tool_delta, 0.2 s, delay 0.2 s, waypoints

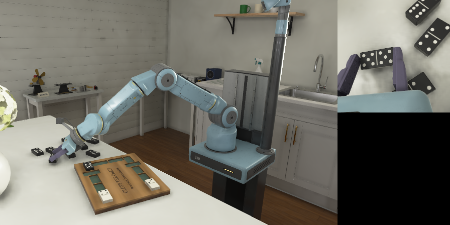R -431 459 1002, -81 56 -17, -21 0 98, 55. Base. Camera 488, 1 27 96, 100 -3 0

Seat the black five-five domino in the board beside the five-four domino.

R515483478516499490497 B500500500
